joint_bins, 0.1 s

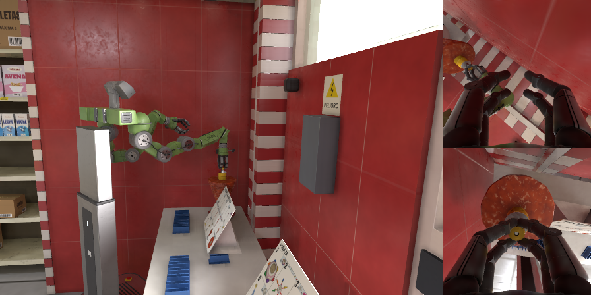R joints 13 54 41 11 51 -135 158, 672 -329 362, 0 1 -100, -50 -86 -1, 0, tips 20 -6 145, 18 7 146, -18 8 145, -18 -8 146. L joints -41 -4 87 74 14 -108 -107, 544 -84 638, 89 -30 -35, 45 38 81, 23, tips 19 19 146, 18 -20 147, -18 -20 147, -18 20 147. Torso joints 768. Base. Camera -834 -1679 864, 73 66 -17, 67 -74 1

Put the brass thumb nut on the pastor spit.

128 128 129 126 126 130 134 17 128 121 129 128 136 130 128 136 130 128 120 130 128 128 128 128 128 128 128 47 128 128 128 128 128 128 128 128 128 128 128 128 128 128 128 128
